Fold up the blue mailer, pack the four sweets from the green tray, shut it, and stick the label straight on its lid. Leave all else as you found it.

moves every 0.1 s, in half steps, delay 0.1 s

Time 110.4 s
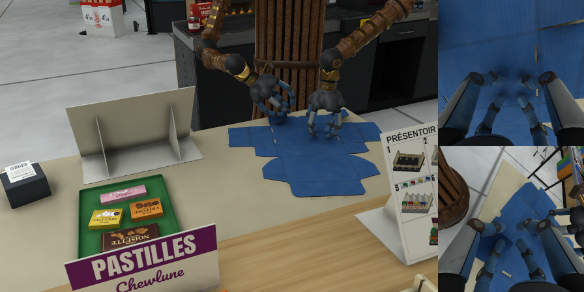C529 R559664626572569499498500400039t500470679i530500679m500529679r466501681e479629727 L590676590496600500582503558045t500532678i533500679m500467679r467500679e673547621

R445474501500500515500r503500498e457476487 L506490504502490504500
R444486502501500513500r504499498 L505458502502480504500t500515504i502500500m500498500r484499505
R464492503 L508440503502474505500t500507499i508500500m500492500r488500500
L517442512503472507500t500504497i513500500m500487500r496501496
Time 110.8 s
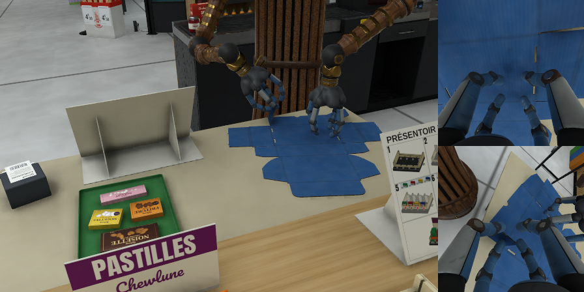C529 R548659626565576499498500400039t500470679i530500679m501529679r469500679e471625725 L590671590495600500575503566059t500545682i534500679m500466679r453499684e675545622

R511500504499498503500r501500500 L529462524505470511500t500500497r501501496e554486522
R527502505 L536476532508470514500r503501497
R534502507500500500500 L542484534509470516500r503500499
R534500507 L543488536509470516500
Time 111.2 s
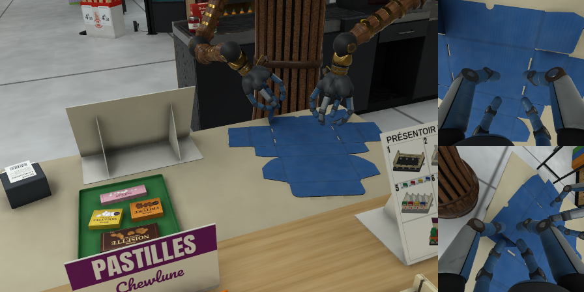C529 R551659627564577499499500400039t500470679i530500679m500529679r470500679e471624724 L596663595487599503558506581072t500546679i545500679m500455679r453500679e688541627

R534498507 L543488537510470513500r501500500
R529496506t500498500i502500500m500502500r499500500 L543488537510470513500e565506547
R512476508500508504500t500497500i503500500m500503500r497500500 L541488536509470516500e565506552
R494454507497514508500m500503500 L542488538509470516500
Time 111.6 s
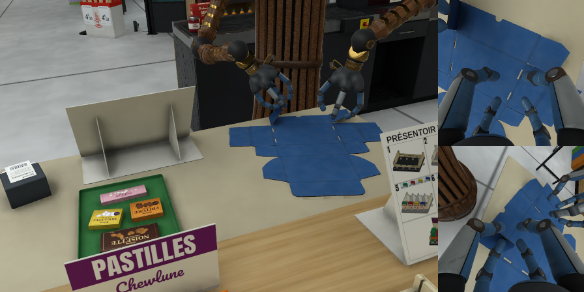C529 R557658628564577499498500400040t500470679i530500679m500530679r469500679e474626724 L605660602477597505539505592072t500546679i546500679m500454679r454500679e704542638

R493462494492502510500 L544488539509472516500
R501488478487482515500 L549490539509474516500
R507502466485472516500e471456427 L558500541509482520500
R508504464486472513500e477456429 L569506545507488525500
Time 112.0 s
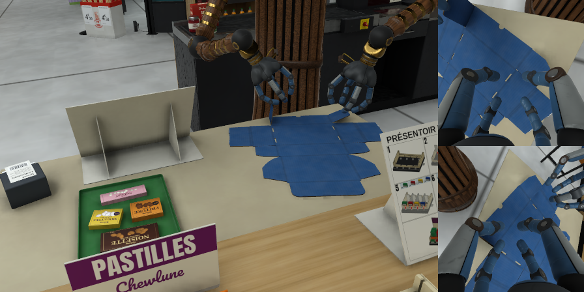C529 R557652624556583495502493400046t500467679i532500679m500533679r467500679e471623719 L616658611462592505516501599072t500546679i546500679m500454679r454500679e720544653

R507504468486472513500 L579508548505494531500
R506504471484472514500r501500500 L580510549505500531500
R506502469484472514500 L553508535503500521500
R505502467484472514500 L517502514
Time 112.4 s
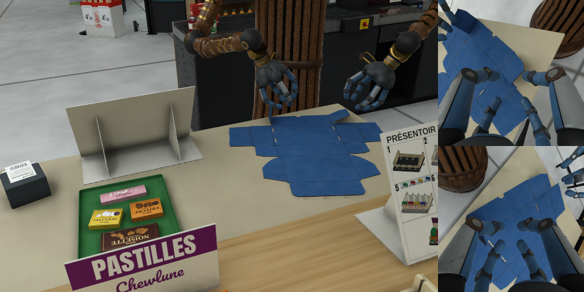C529 R559653617547588497525484405046t500467679i532500679m500533679r467500679e467614704 L633660621443582506512501599072t500546679i546500679m500454679r454500679e736553681

R504504465484472514500
R506506464484472514500
R510510465488474517500
R512516464489478520500
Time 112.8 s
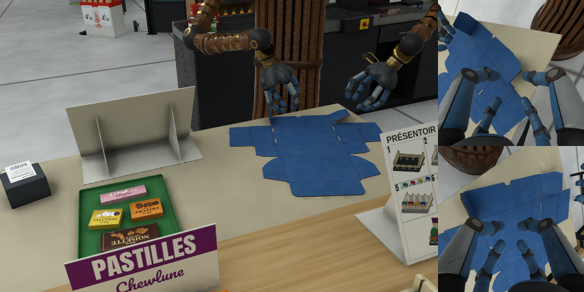C529 R560655608538593497548478415046t500467679i532500679m500533679r468500679e468606693 L633660621442581507512500599072t500546679i546500679m500454679r454500679e737556686

R515528460494486525500
R518538457498492529500e551454424
R522548452502496532500e571452419
R521552451502500532500
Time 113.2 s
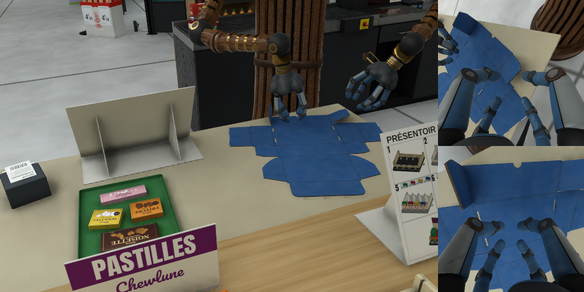C529 R563663598519598498560487421046t500467679i532500679m500533679r468500679e476597677 L633660622442581507512500599072t500546679i546500679m500454679r454500679e738556686

R515534469500500524500
R505510491
R496498502
hold
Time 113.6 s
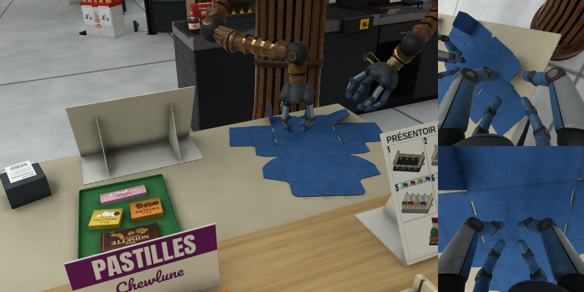C529 R566669592504600500562497422046t500467679i532500679m500533679r468500679e489591667 L633660621442581507512500599072t500546679i546500679m500454679r454500679e737555686

hold
hold
R477524488500490500500 L468512512500492504500e494516496
R458544480500482500500 L442522522501484506500e489530496
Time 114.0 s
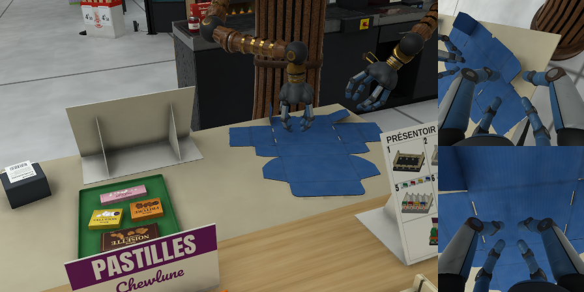C529 R565670592505600499563496422046t500467679i533500679m500533679r468500679e488591667 L633660622442581506511500599072t500546679i546500679m500454679r454500679e738556686

R466544487499486498500 L447532520500486504500e487536495
R486532498 L468540512499492503500e487534495
R497518503r499500500 L478534505e484530490
L475526503e484526483
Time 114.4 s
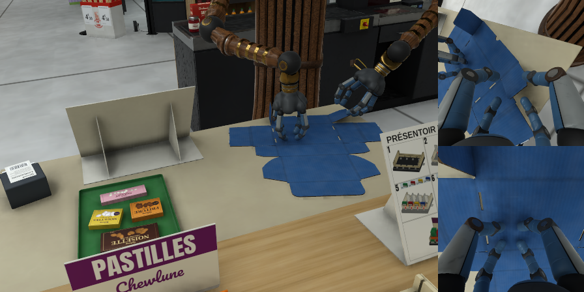C529 R559676589505600500569496428043t500470678i533500679m500533679r469501678e488591668 L623668625439579501502500600072t500546679i546500679m500454679r454500679e735562685

Rt500497502r497499501 L468512502e485514476
Rt500496502 L461498500t500497500i498500500m500502500r503500500e485506472
Rr496498502 L457466502t500495500i496500500m500505500r505500500e491486471
Rt500495503 L449440504t500493500i493500500m500507500r508500500e495474469
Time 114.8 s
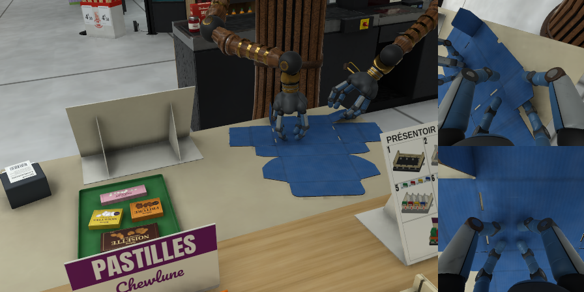C529 R559677589504600500569497428043t500470677i533500679m500533679r469501677e488591667 L617670625439579501502500600072t500546679i546500679m500454679r455500679e732565680

Rt500495503 L438442504500500504500t500489500i489500500m500511500r501500500e490486469
Rt500494503r495498503 L425462504501500511500t500488500i489500500m500512500e480514472
Rt500494504 L419492502501500517500t500498499i497500499m500503499r507500498e473548484
Rr494498503 L420522503501500522500t500500498i497500497m500503497r513501496e467574500
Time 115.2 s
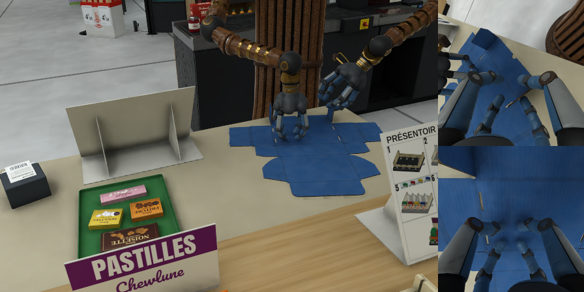C529 R559677589504600500569497428044t500469677i533500679m500533679r469501678e489591667 L603660625436577501502500600049t500534679i535500679m500465679r456499680e730563674

Rt500493504r494498503 L434550504500500524500t500499498i496500497m500504497r515500496
Rr494498503 L449562504498500525500t500494498i492500498m500508498r513500497
Rr494498503 L472542502499500516500t500493499i493500499m500507499r509500499
Rt500492503r493498503 L490512502t500495499i494500499m500506499r506500499
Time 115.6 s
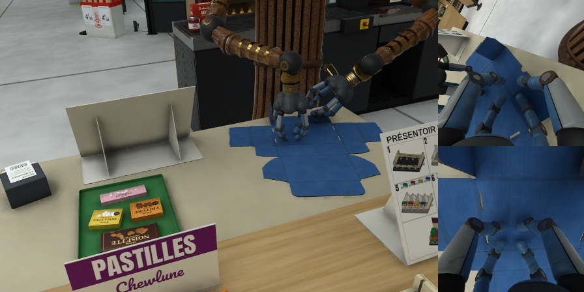C529 R559676589504600500569497428044t500469678i533500679m500533679r469500679e489591667 L587670626423563502503500600038t500530676i529500676m500472676r474500675e722582677

Lt500496499i495500498m500505498r503500499
Lt500496499i494500498m500506498r504500499
Rr492499503 Lt500495499i494500498m500506498r505500499
Rt500492504 Lt500496499i494500498m500506498r505500498
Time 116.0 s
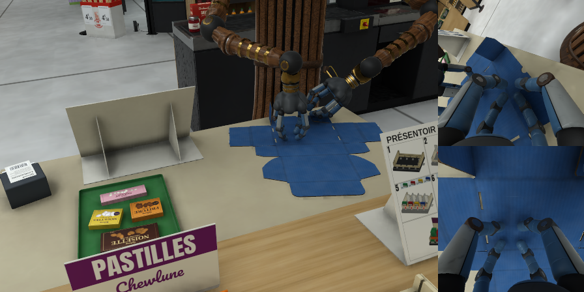C529 R559676589504600500569497428045t500468678i533500679m500533679r469499679e489591667 L587670626422563502503500600026t500524675i522500674m500479674r480500674e721585679

Lt500495499i494500498m500506498r506500498
Rr491500503 Lt500508504i510500506m500489506r486500507
Rt500491504 Lr481500508
Lr480500508
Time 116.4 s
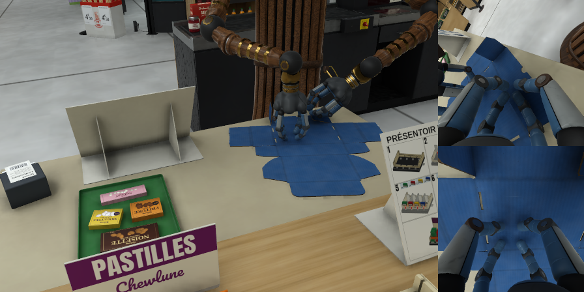C529 R559676589504600500569497428044t500469679i533500679m500533679r468499679e489591667 L587670626422563502503500600027t500525677i522500676m500478676r478500676e721585679

Rr491500503 Lr485500505
Rt500490504 Lr485500504
Li501500500r486500504
L500504500r486500504
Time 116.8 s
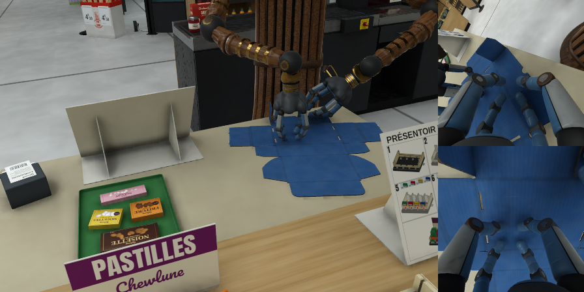C529 R559676589504600500569497428044t500469679i533500679m500533679r468499679e489591667 L587669626422563502503501600039t500530679i529500679m500471679r472500678e721584678

Rt500489504r491501503 L502498499r486500504
L512460497499498494500
L524420491500498487500r488500503e530416464
Rt500489504 L542408481501500482500r497500501e532396459
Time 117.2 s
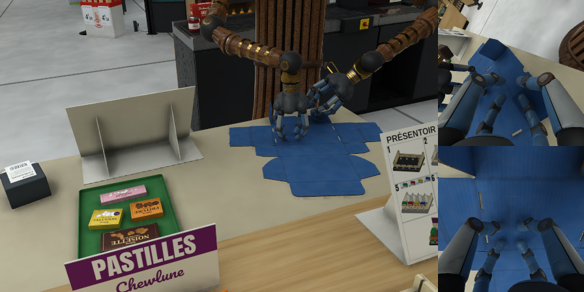C529 R559676589504600500569497428045t500468679i533500679m500533679r467499679e489591667 L589663625425566501502501600039t500530679i530500679m500471679r461500682e723581677

R497512503t500497502i497500500m500497500r498501502 L555422471500502480500r507500498e525404469
R495478502500502496500t500503499i494500497m500493497r505501498 L566450457499502483500r510500497e519426483
R489446501500506496500t500512495i482500492m500482492r518501492 L575476444500500485500r509500497
R479444492502516490500t500522489i473500485m500473485r530500484 L579492437500500487500r505500498
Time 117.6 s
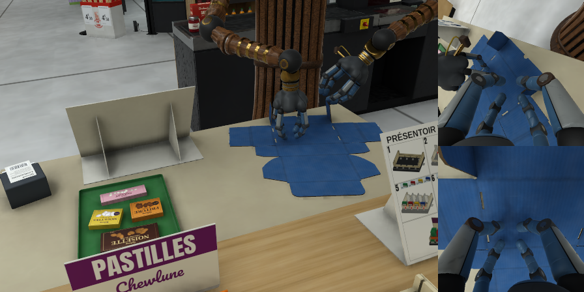C529 R559675589504600500569497427043t500467680i530500678m500530678r467500679e488591667 L601650618434575501502501600039t500530679i530500679m500471679r465500681e729559671

R471466485505526487500t500516492i480500489m500480489r522500488 L576500435499500489500
R469486485506524489500t500490505i514500507m500514507r487500507 L558506443500500491500e493492485
R483496492t500485508i519501511 L525506473r501500500
R496498500501502497500i517501509m500517509 L502502495
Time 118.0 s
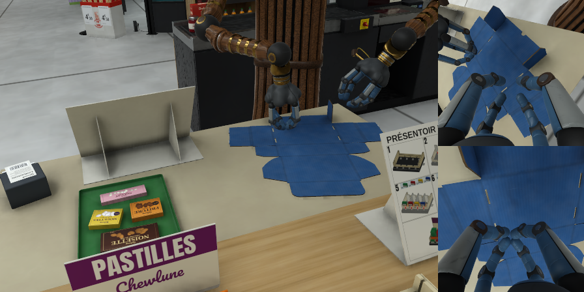C529 R553667585512599502556495417021t500478675i518499673m500518673r482499673e483590669 L618650603440580501502500600039t500530679i530500679m500471679r470500679e730555670

hold
hold
hold
R485496496502510495500 L518504476499500498500
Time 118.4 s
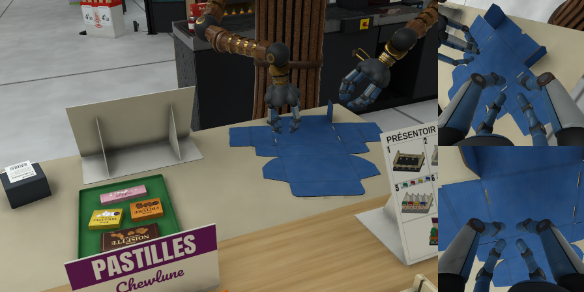C529 R554666585513599502556494417039t500470679i529500679m500529679r471500678e483590669 L618650603441580501502500600039t500530679i530500679m500471679r470500679e730554669

R470494487505520491500 L538510448500500496500
R462494480508526488500 L543516425499500494500
R461494478507530486500 L542524413499500494500e463516453
R460492479506532484500 L537530408499500494500e456518447
